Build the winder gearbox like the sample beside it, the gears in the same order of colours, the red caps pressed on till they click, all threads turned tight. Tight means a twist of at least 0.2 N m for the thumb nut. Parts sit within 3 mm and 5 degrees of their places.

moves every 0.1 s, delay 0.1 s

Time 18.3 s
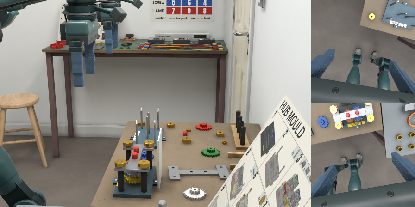C517 R464556493500600500493500400110e403511452 L469558604500600500493500400110e434510671

hold
B503499501
B511495503
B522490506
B532485508
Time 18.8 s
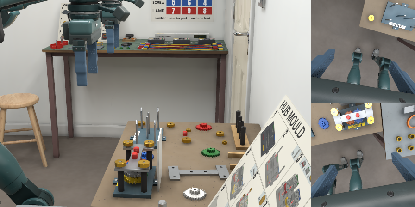C517 R467555492500600500494500400110e405511451 L471558603500600500494500400110e436510670

B541481510
B548479513
B554476514
B557475515
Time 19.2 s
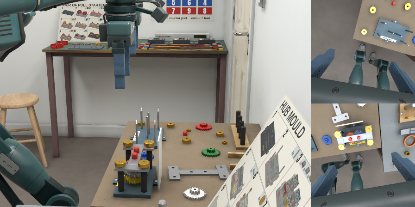C517 R493556486500600500498500400110e434511442 L492558597500600500498500400110e455510662

B558474515
B558474515
B555475515
B550478514
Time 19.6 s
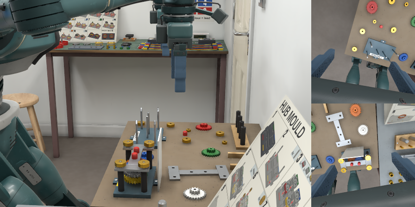C517 R522556480499600500503500400110e465511433 L516558590499600500503500400110e476510654

B543481512
B535484509
B526488507
B516493504
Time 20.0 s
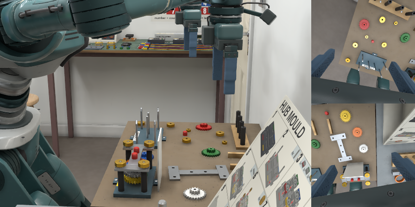C517 R540556477499600500506500400110e482511429 L530558587499600500506500400110e487510650

hold
hold
hold
hold
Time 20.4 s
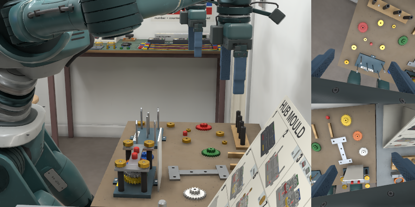C517 R542556477500600500506500400110e487511428 L532558587500600500506500400110e490510649

hold
hold
hold
L499506499500498500460
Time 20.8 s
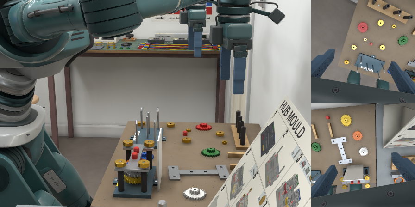C517 R542556476500600500506500400110e487511428 L532558587500600500506500400110e490510649

L497514497500496500460
L495525495500494500460
L494535494500491500460
L493542494500490500460
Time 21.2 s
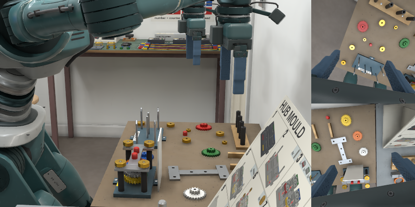C517 R542556476500600500506500400110e487511428 L531566585499600500514500401086e490513649

L493545495500490500460
L496543496500494499460
L497541497500498499465
L498539498
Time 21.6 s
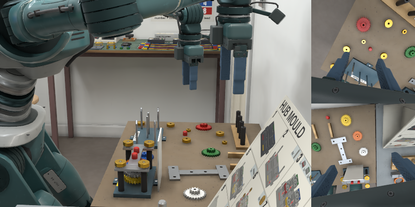C517 R542556476500600500506500400110e487511428 L529585583500600500525500403050e491522649

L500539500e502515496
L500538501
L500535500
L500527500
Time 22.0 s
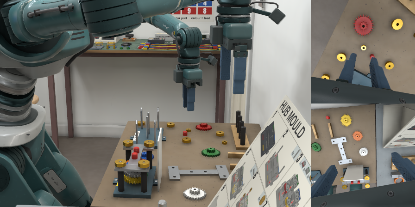C517 R542556476500600500506500400110e487511428 L528604583500600500526500403028e492531647

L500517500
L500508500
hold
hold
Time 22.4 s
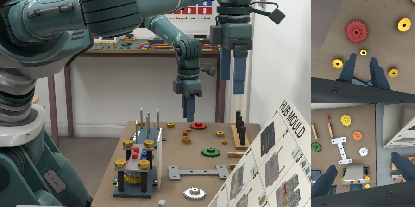C517 R542556476500600500506500400110e487511428 L528609583500600500526500403028e492533646

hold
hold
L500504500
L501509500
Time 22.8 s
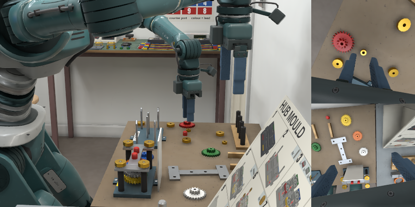C517 R542556476500600500506500400110e487511428 L528610583500600500526500403028e492534646

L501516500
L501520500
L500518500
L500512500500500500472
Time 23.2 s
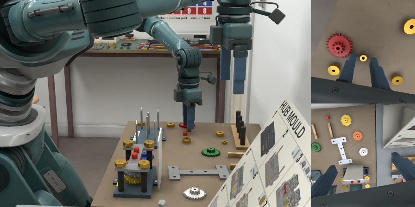C517 R542556476500600500506500400110e487511428 L529617583500600500526500403028e493537645

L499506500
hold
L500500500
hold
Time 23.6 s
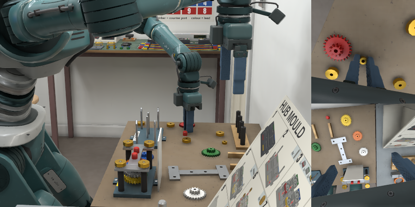C517 R542556476500600500506500400110e487511428 L528619583500600500526500403014e493538645

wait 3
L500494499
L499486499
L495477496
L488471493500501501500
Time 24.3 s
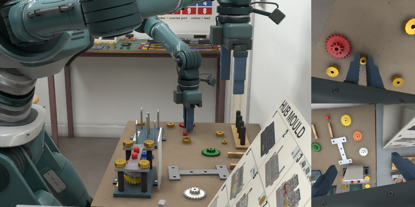C517 R542556476500600500506500400110e487511428 L528615583500600500526500403014e493535646

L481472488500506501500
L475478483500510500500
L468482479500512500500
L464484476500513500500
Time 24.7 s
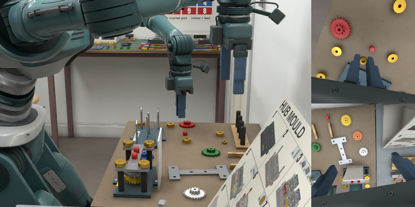C517 R542556476500600500506500400110e487511428 L518603577500600500515500401014e493531646

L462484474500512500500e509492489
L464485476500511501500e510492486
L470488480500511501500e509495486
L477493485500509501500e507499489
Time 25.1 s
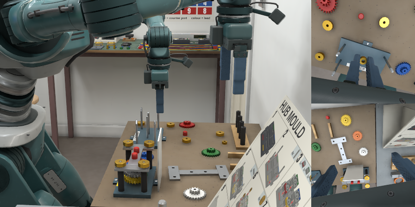C517 R542556476500600500506500400110e487511428 L502596566500600500497500400014e497528640

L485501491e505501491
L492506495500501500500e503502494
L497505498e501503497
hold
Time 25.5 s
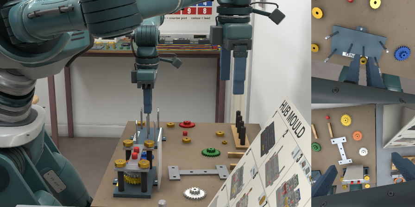C517 R542556476499600500506500400110e487511428 L497597563500600500491500400014e499529637

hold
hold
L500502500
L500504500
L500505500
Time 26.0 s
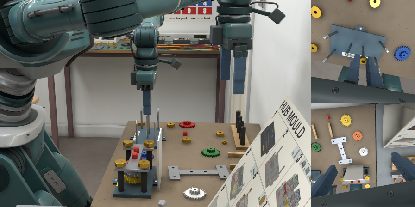C517 R542556476500600500506500400110e487511428 L497598563500600500491500400014e499530637

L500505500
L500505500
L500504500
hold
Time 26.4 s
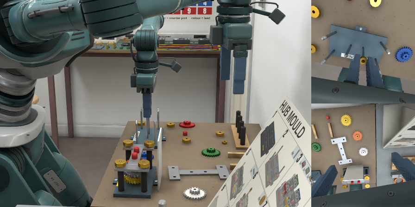C517 R542556476500600500506500400110e487511428 L496600563500600500491500400014e499531637

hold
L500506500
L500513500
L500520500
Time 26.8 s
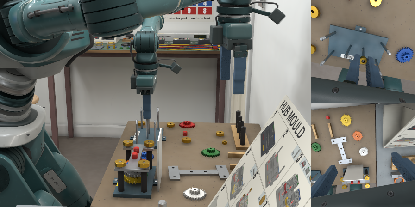C517 R542556476500600500506500400110e487511428 L496601563500600500491500400014e499531637

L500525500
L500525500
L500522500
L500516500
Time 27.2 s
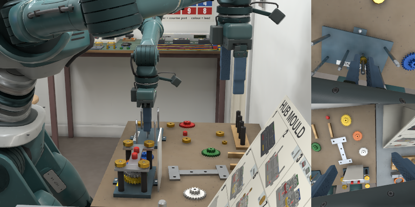C517 R542556476500600500506500400110e487511428 L496612563499600500491500400014e498538635

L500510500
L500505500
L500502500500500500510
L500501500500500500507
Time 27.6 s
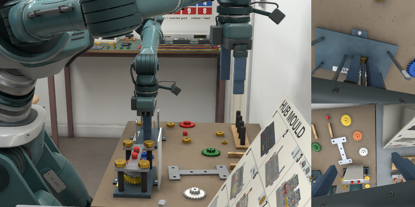C517 R542556476500600500506500400110e487511428 L496616562500600500491500400014e498540635

hold
hold
hold
hold
L500494500
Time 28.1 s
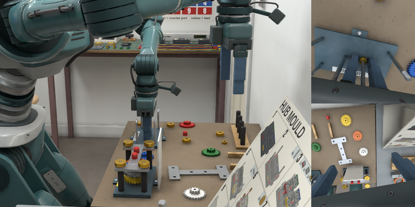C517 R542556476500600500506500400110e487511428 L496616562500600500491500400021e498540635

L500485500
L501473500
L501463500
L505456498
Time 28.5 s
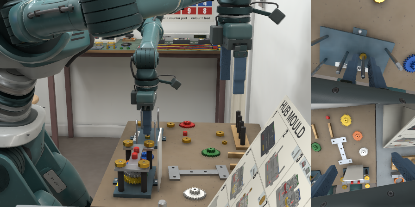C517 R542556476500600500506500400110e487511428 L497608562500600500491500400021e498534636

L510457494500500500513
L523472486
L536488479
L542498476
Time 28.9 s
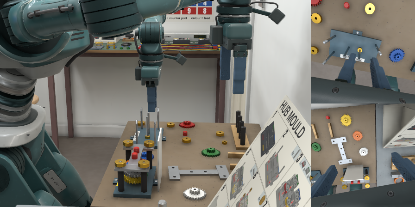C517 R542556476500600500506500400110e487511428 L504593558500600500491500400034e502527632

L542504476
L542507476
L543508476
L542509477500500500500
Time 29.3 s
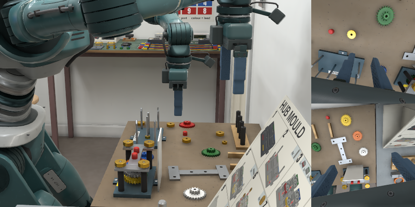C517 R542556476500600500506500400110e487511428 L521594549499600500491500400034e505528622

L540512478
L531520482
L521526488
L512524494
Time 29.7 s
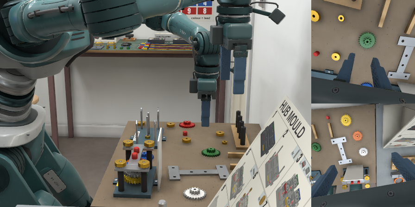C517 R542556476500600500506500400110e487511428 L538601538498600500491500400034e507534605

L505517498
L500509500
L500503501
hold
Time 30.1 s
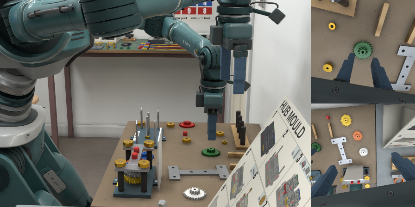C517 R542556476500600500506500400110e487511428 L540607537499600500491500400034e507536603

hold
L500505500500503500500
L500511500500507500500
L500517500500511500500
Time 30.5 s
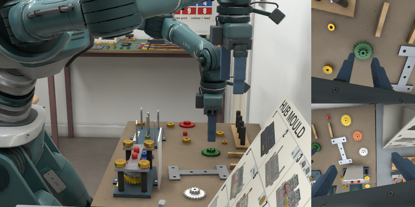C517 R542556476500600500506500400110e487511428 L540609537499600500486500401034e506537603

L500520500500512500500
L500517500500508500500
L500512500500503500466
L500507500
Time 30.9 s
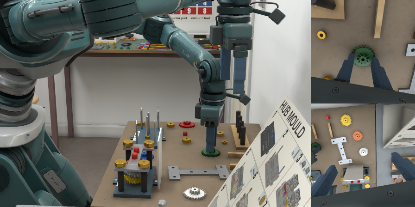C517 R542556476500600500506500400110e487511428 L540616537499600500474499403034e506540601

hold
hold
hold
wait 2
L500492501
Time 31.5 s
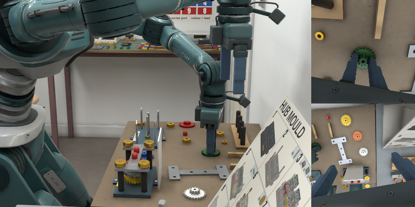C517 R542556476500600500506500400110e487511428 L540617537499600500474500403022e506541601

L497484503
L487477510500498500500
L475473519500496500500
L466474527500496500500
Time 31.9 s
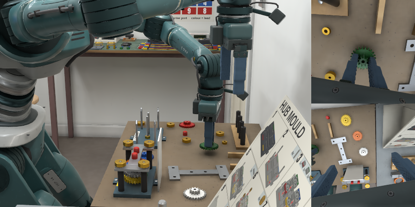C517 R542556476499600500506500400110e487511428 L536609541500600500476500403022e506536610

L460479531500496500500
L458482532500495501500
L459482532500495501500
L458482532500495501500
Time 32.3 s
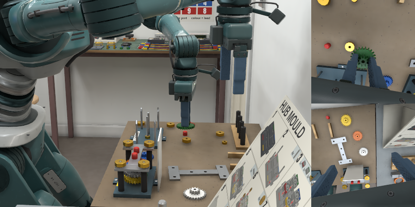C517 R542556476499600500506500400110e487511428 L521601552501600499481499402022e504531625

L458482532500495501500
L461487530501495501500e484489533
L465493527501495501500
L477504517
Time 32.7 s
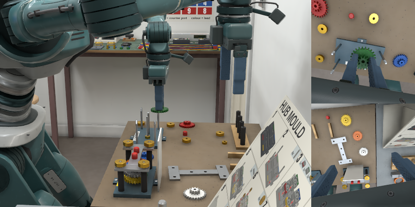C517 R542556476500600500506500400110e487511428 L502593568500600499490500401022e495526644

L491512508
L497510502
hold
L500500500
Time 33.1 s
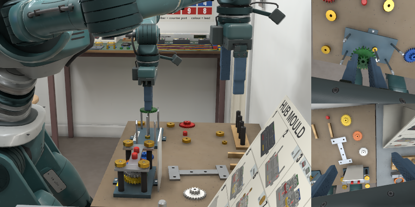C517 R542556476499600500506500400110e487511428 L497596571500600500491500400022e494528645

hold
hold
L500502500
L500504500
L500505500
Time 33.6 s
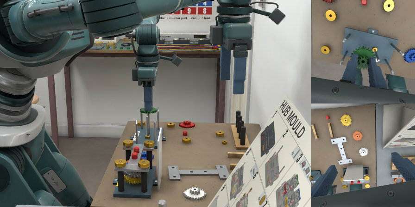C517 R542556476500600500506500400110e487511428 L497597571500600500491500400022e494528645

L500504500
hold
L500501500
hold
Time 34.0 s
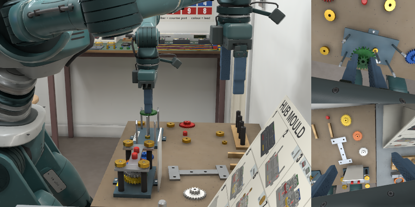C517 R542556476500600500506500400110e487511428 L497598571500600500491500400022e494529645

hold
L500506500
L500513500
L500520500
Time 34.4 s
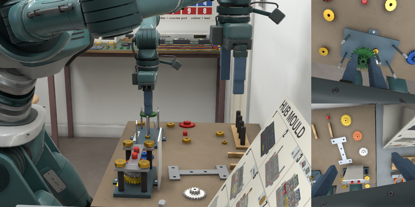C517 R542556476500600500506500400110e487511428 L497601571500600500491500400022e494531645

L500525500
L500525500
L500522500
L500516500
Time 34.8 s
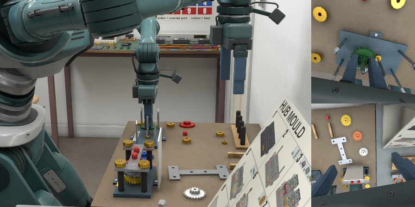C517 R542556476500600500506500400110e487511428 L497612571499600500491500400022e493537644

L500510500
L500505500
L500502500500500500510
L500501500500500500506
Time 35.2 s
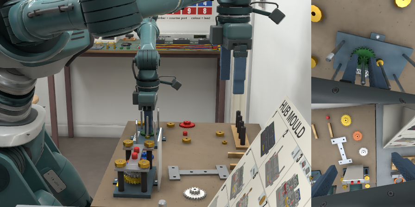C517 R542556476500600500506500400110e487511428 L497615571500600500491500400022e493538644

hold
hold
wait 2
R504506502500500500460 L500494500
R508513506500500500460 L500485500
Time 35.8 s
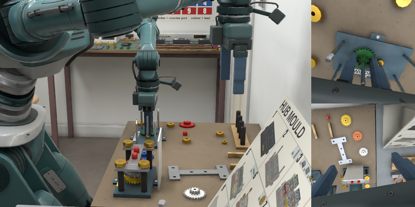C517 R542556476500600500506500400110e487511428 L497615571500600500491500400028e493538643

R514523510500499500460 L501473500
R521533514500499500460 L501463500
R525539516500500500460 L504456502
R526541518500499499460 L510455505
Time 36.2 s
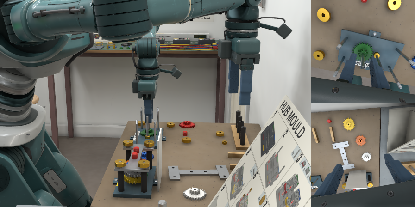C517 R550568482499600500507500400074e495516434 L498601571500600500491500400028e493530646

R526542518500499499464 L523466510500497500500e495478510
R525542517 L536478516500495500500e494483509
R522542515 L543488519500495501500
R517542512500499499500 L545494520500494501500
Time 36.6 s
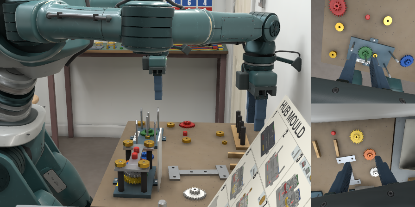C517 R561587489499600500508500400038e503524445 L510588577500600500496500400028e491522650

R511541507 L546496519500494500500
R507539504 L546496520500495499500
R503530502 L542496519500495499500
R501519501 L538496516500496500500
